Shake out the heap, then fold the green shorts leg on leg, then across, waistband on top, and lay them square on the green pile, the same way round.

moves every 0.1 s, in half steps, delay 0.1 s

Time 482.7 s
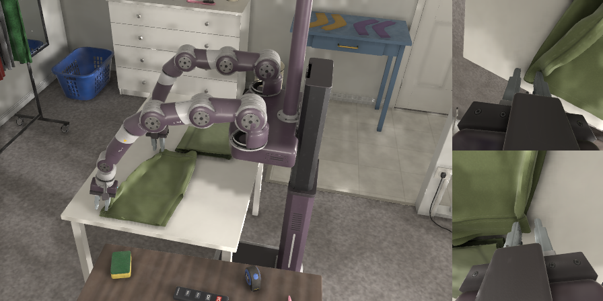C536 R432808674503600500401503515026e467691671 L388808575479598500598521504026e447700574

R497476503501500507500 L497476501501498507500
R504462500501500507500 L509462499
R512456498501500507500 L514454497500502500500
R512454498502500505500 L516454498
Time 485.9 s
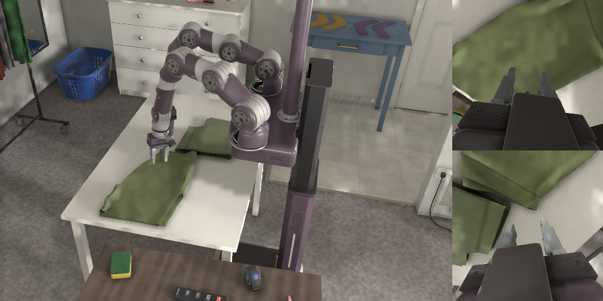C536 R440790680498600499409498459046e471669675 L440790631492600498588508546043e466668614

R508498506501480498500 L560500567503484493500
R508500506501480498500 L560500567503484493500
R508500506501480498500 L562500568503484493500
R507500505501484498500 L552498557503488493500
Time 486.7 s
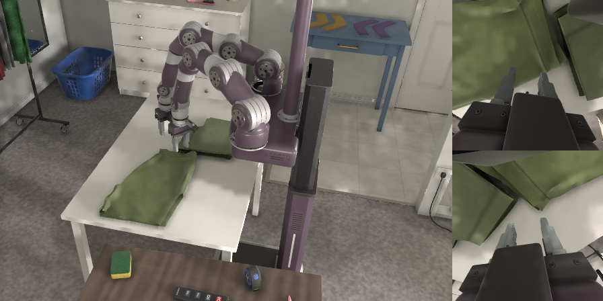C536 R442791682500600499420500440046e471669677 L460790653499600500579501561043e479670629

R502498496500500500500
hold
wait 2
L499498497
R502496496
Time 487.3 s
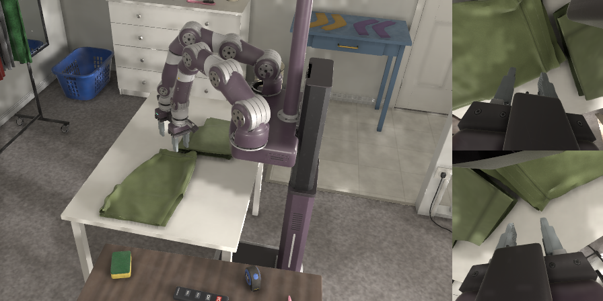C536 R442791682500600499421500439046e471669677 L459790653500600500579500561043e479670629

hold
hold
hold
B500499501
B498494508
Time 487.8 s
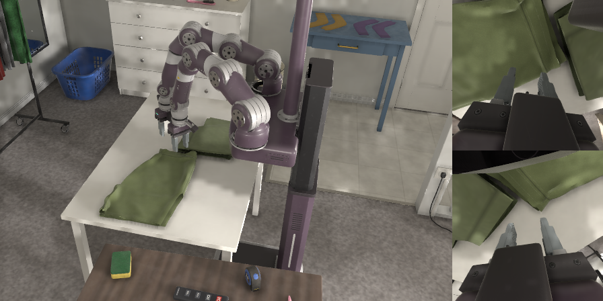C536 R442790682500600499421500439046e471669677 L459790653500600500579500561043e479670629

B495485520
B492474533
L506498502 B489465545
B487457555
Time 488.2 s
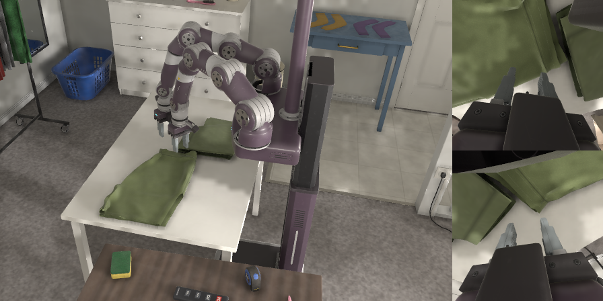C536 R442790680501600500424500435046e471669678 L460790652500600500576500565043e481670631

B486450564
B485444571
B484440577
B484437580
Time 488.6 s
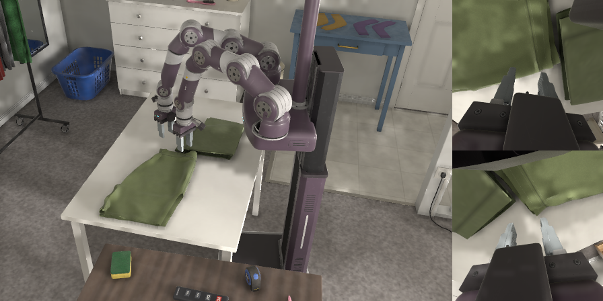C536 R441790679500600500437500423046e470669681 L464790654500600500563500577043e489670636

B484437579
B484439578
B485442574
B486447568
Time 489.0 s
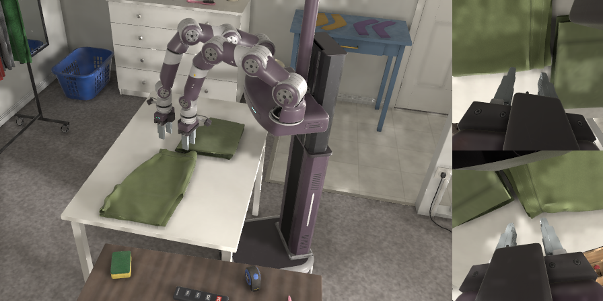C536 R441790677501600500456500410046e468669685 L469790659500600500544500590043e497670646

B487453560
B488461551
B491469541
B493478528
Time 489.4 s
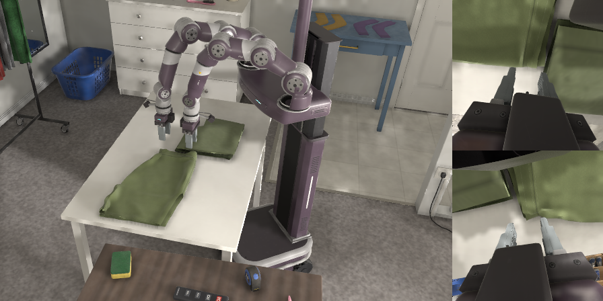C536 R440790675501600500473500404046e466669688 L471791662500600500527500596043e501670654

B496488515
hold
hold
hold
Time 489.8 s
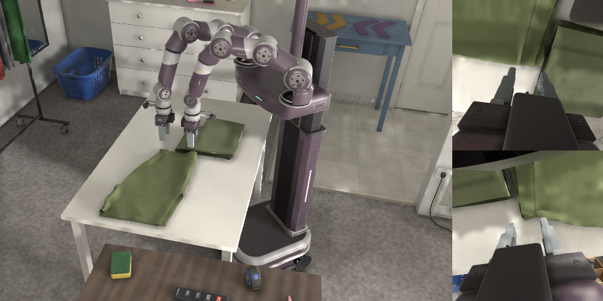C536 R440790674501600500478500402046e466669689 L472791663500600500522500598043e502670657

hold
hold
R503512503 L501512503
R502528501 L502528501
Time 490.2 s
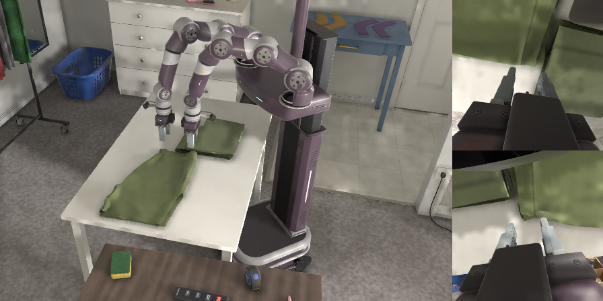C536 R440790674501600500478500402046e465669689 L472791663500600500522500598043e502670657

R502548501 L502546501
R501558503 L501556503
R502566505 L501562503
R502564505 L501562503
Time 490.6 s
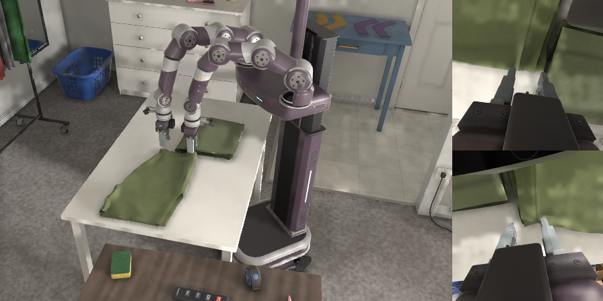C536 R440800675501600500478500402046e464677688 L472799663500600500522500598043e500678658

R503552503 L503552503
R502536501 L503536503
R502518501 L502516501
R503504499501500503500
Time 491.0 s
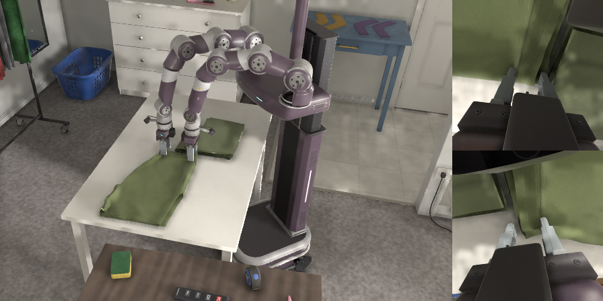C536 R440811675501600500478500402046e462688688 L472811664500600500522500598043e499689659

R503498499
hold
hold
R502500501 L502500501
R502502501 L502502501
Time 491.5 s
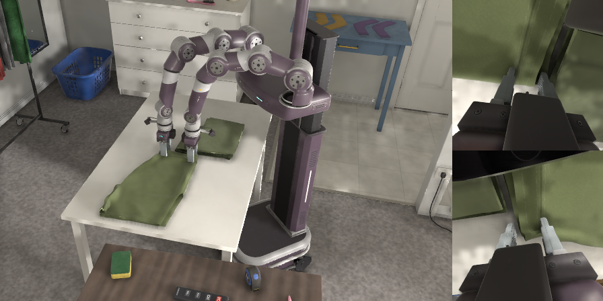C536 R440812675500600500478500402046e462689688 L472811664500600500522500598043e499689659

R503502499 L503504499
R503502499 L503504499
R503502499 L503504499
R502502501
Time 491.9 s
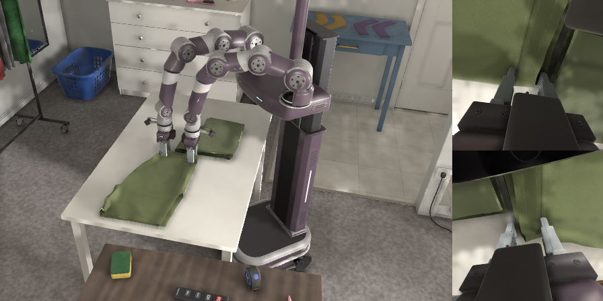C536 R440813675500600500478500402046e462690688 L472812664500600500522500598043e499690659

L503502499
L503502499
R503500499
R503502499 L503502499
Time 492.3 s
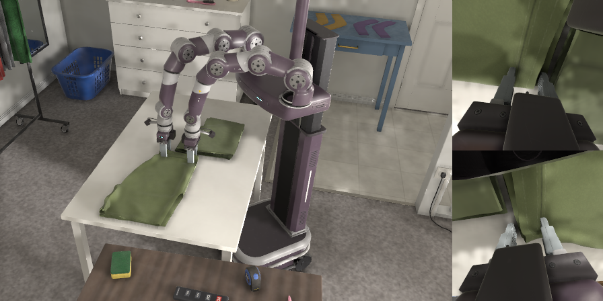C536 R440813676500600500478500402046e462690688 L472813664500600500522500598043e499691659

hold
R503500499500500500497 L503500499500500500497
R503502499 L501502498
R502502496500500500492 L502502496500500500495
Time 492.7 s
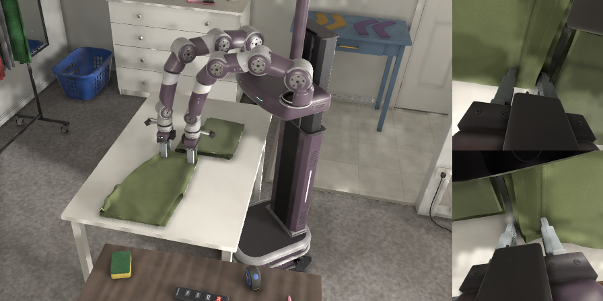C536 R440813675500600500478500402046e462690688 L472813664500600500522500598041e499691659

R502502496 L502502494
R502502496500500500495 L502502494500500500495
R501502494 L501502494
R502502494500500500496 L501502494500500500496
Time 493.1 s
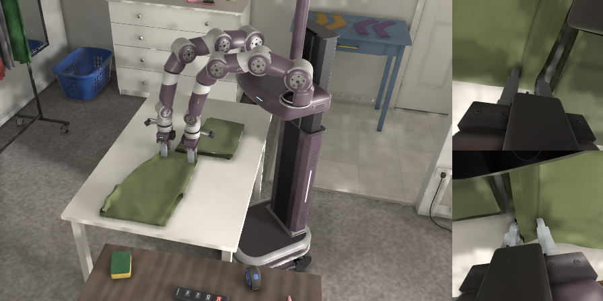C536 R440813675500600499478499402033e462690688 L472813663500600500522500598031e499692658

R502502496 L501502494
R502502496502500501495 L501504494500500500495
R501502494
R502502494501500498495 L502502496500500500495
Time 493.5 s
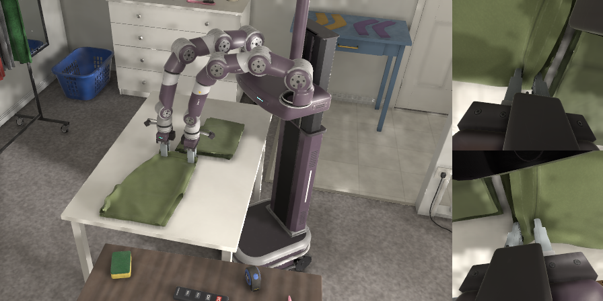C536 R440813674500600499478499402025e463691687 L471813662500600500522500598023e499692657

R502502494 L501502494
R502504496500498500494 L501502494500500500495
R500502496 L502504494
R502502496502500501494 L502504494500500500495
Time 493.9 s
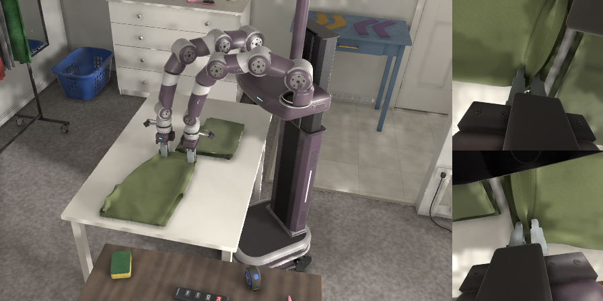C536 R440813673500600499478499402016e463691687 L471813661500600500522500598015e499692657

R501504494 L502502494
R501504494500500500495 L503504493500500500496
R501502494 L503504493
R502504494 L503504493500500500495
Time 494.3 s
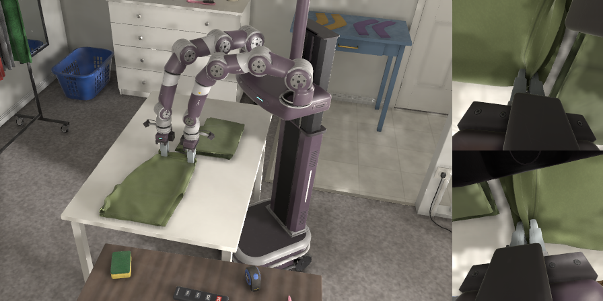C536 R440813672500600500479500402011e463691686 L471813661500600500522500598010e499692656

R501504494 L503504493498500499495
R501502494500500500495 L502502494
hold
L502504496
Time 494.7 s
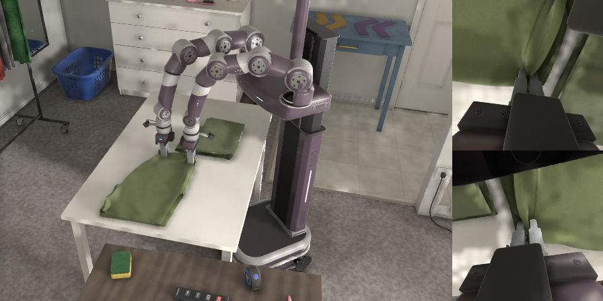C536 R440813671500600500479500402011e463691686 L471813660500600500521500598009e498692656

hold
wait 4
R501494494 L503496493
R499486487 L502486486
R496476479 L499476478
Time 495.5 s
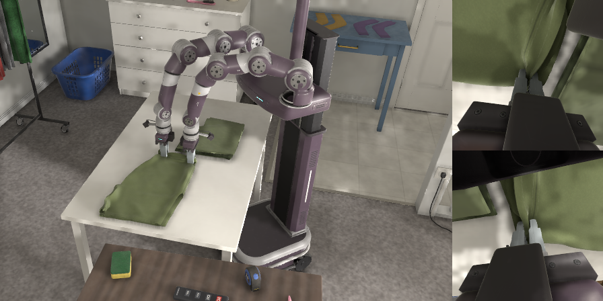C536 R439812671500600500479500402011e464691686 L471813659500600499521501598009e498691655

R497466472 L498466475
R497460471 L498462473
R497460472 L498462473500500500500
R495462472 L496462474
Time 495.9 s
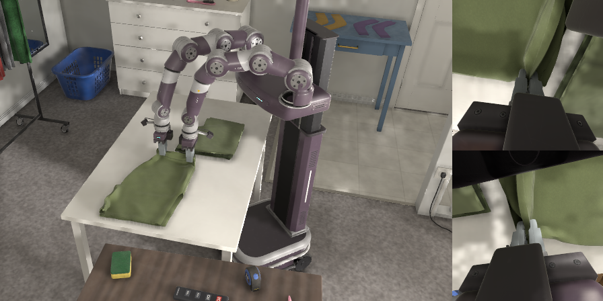C536 R438806665500600500479500402011e465686683 L470807654500600500522500598009e498686652

R495462472 L496462474501500498500
R497470477 L498470480
R498478484 L500478485
R499488491 L501488492
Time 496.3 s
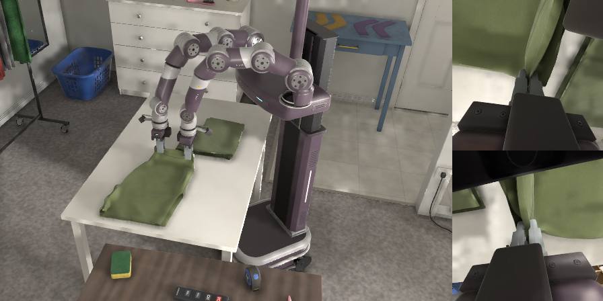C536 R437799660500600500479500402011e467682681 L469800649500600500521500598008e499679648

R501494498
hold
L502498501
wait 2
R499488491501500503500 L501490492
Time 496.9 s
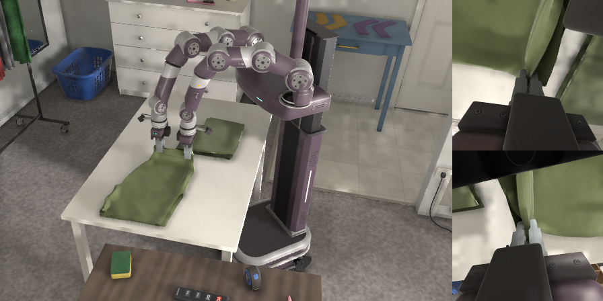C536 R437798659500600500479500402011e467681681 L468798648501600500521500598008e499678647

R498478480498500504500 L499480482
R496464468498500504500 L496468470
R493456460498500504500 L494462463
R493452456496500505500 L494458458
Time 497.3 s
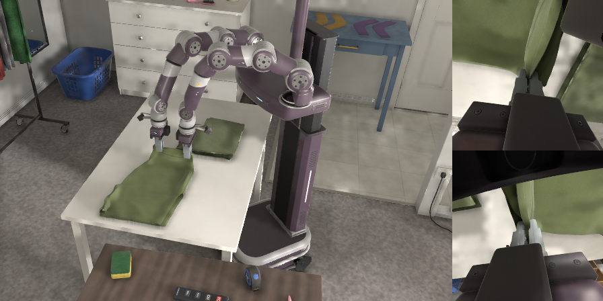C536 R436794655498600499479499402011e469679680 L468795645500600500521500598008e500675645

R493454456496500505500 L494456458499500502500
R493452456496500505500 L494456458
R491452455496500505500 L493456460
R492452457496500505500 L491458459
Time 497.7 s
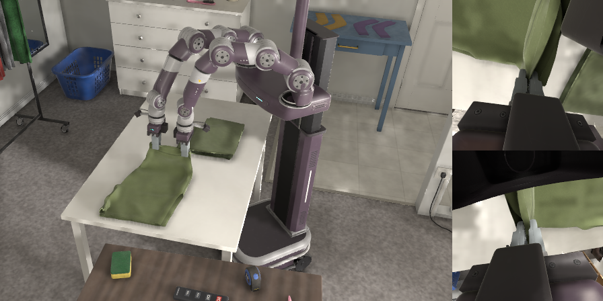C536 R434784646495600497479496402011e472674677 L466786636499600500522500598008e502668639

R492452457498500506500 L491458459
R493452456498500506500 L493456460
R492452457496500505500 L495458461
R495462465 L494464467
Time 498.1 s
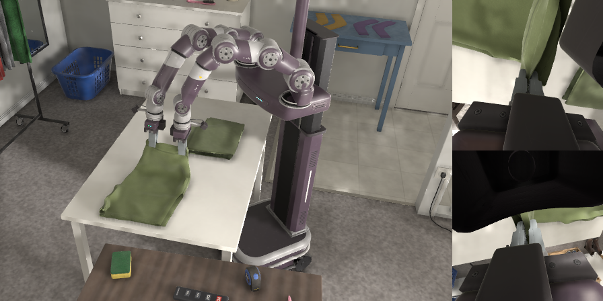C536 R432775636492600495479493403011e475671675 L464778628499600500521500598008e504663634

R498472475497500503500 L497476477
R498484488 L498486488
R499492497 L501494498
hold
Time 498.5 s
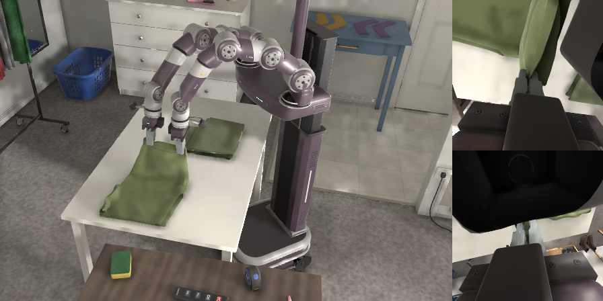C536 R431769631490599493479491403011e477669674 L463772622500600500522500598008e505660631

hold
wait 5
L503498503
R503498503 B501501500
R504498506 L504498506 B501502500
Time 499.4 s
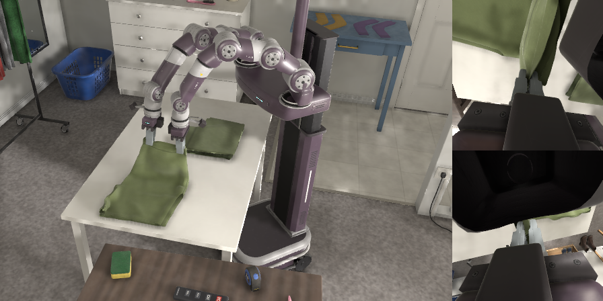C536 R431769631490599493479491403011e477669674 L463772623500600500521500598008e505660631

R503498508 L503498508 B502502500
R503498508 L505498509 B503503500
R504496511 L506498511 B504504500
R505498513 L505500513 B504504500
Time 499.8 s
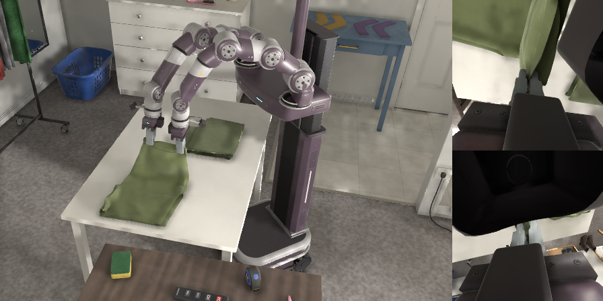C536 R431769631490599493479490403011e476668673 L463772623499600500521500598008e505659630

R507498514 L507498514 B505505500
R508498517 L508498517 B506506500
R507498518 L507498518 B506506500
R507498518 L507498518 B507507500
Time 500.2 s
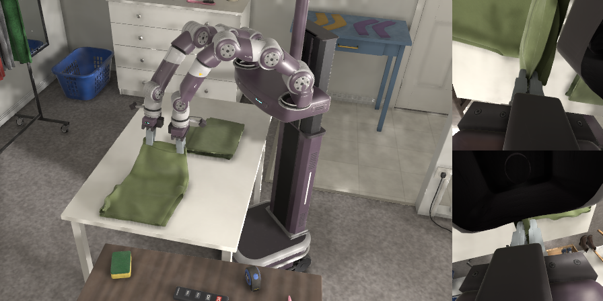C536 R431769631490599492479490403011e475666672 L463772623500600500521500598008e504659629

R508498521 L508498521 B507508500
R509498524 L509498524 B508508500
R509498525502500501500 L509498524 B508509500
R508496527 L511498526 B509510500
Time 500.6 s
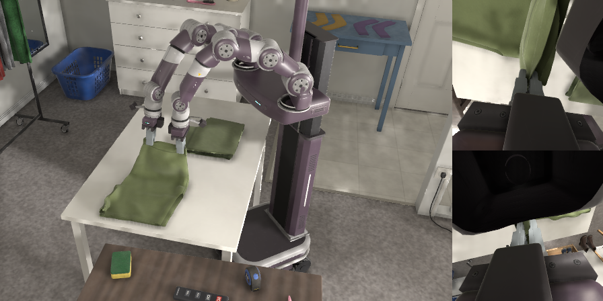C536 R431769631490599493479490403011e474663669 L463773623500600500521500598008e504658628

R511498526 L511498526 B510510500
R512498527 L511498526 B511510500
R512498529 L509498530 B511511500
R509498530 L511498531 B510511500
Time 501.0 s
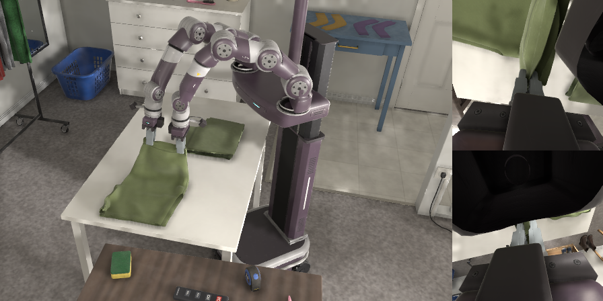C536 R431769631489599493479491403011e472660666 L463772623499600500521500598008e502657626

R512498533 L513498532 B511511500
R512498533 L514498532 B511512501
R512498533 L512498533 B512512501
R513498532 L513498532 B512512500
